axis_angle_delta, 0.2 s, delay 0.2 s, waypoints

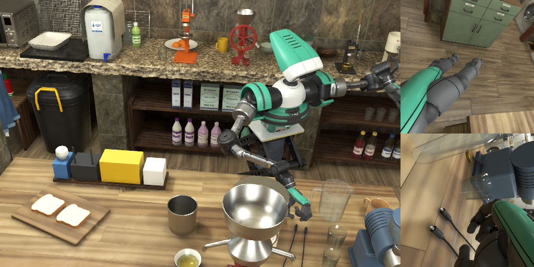R 686 -367 58, 38 -36 -85, 71 70 2, 11, tips 18 29 106, 18 65 108, 7 44 74, -10 40 66, -21 39 60. L 501 287 334, 63 -50 -59, -38 -86 34, 48, tips 69 -87 87, 34 -144 97, 5 -157 98, -23 -148 94, -49 -123 83. Base. Camera 1586 -1233 1209, -76 36 -54, 41 91 3

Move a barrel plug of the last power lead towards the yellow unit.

right position: 0.1 0.2 -1.8; rotation: -0.33 -0.03 0.95 3.0; gripper: 1.1; thumb: 0.0 0.0 0.0; index: 0.0 0.0 0.0; middle: 0.0 0.0 -0.1; ring: 0.0 0.0 -0.1; little: -0.1 0.1 -0.1
left position: 0.0 0.0 0.0; rotation: 0.65 -0.02 0.76 0.1; index: 0.0 -0.2 -0.3; little: 0.0 -0.1 -0.1
base: 0.0 0.0 0.0
